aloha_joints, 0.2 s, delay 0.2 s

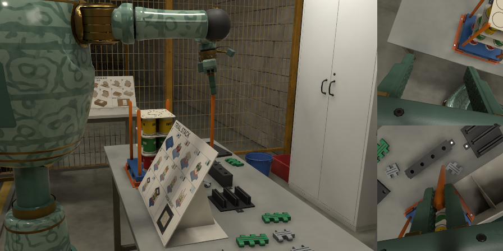R joints 94 68 -98 90 115 -105 -44, 451 -476 374, 3 -16 -99, -99 -17 -1, 13. L joints 90 42 -79 97 111 -79 -155, 531 120 481, 34 -45 -83, -80 -60 0, 66. Torso joints 568. Base. Camera -891 -700 563, 95 23 -23, 23 -97 1
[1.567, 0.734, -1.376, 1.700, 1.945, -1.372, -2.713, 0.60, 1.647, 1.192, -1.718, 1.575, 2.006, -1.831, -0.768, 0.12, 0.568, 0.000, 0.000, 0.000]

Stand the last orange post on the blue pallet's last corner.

[1.567, 0.735, -1.376, 1.701, 1.944, -1.372, -2.713, 0.60, 1.647, 1.066, -1.749, 1.713, 2.037, -1.854, -0.387, 0.00, 0.568, 0.000, 0.000, 0.000]
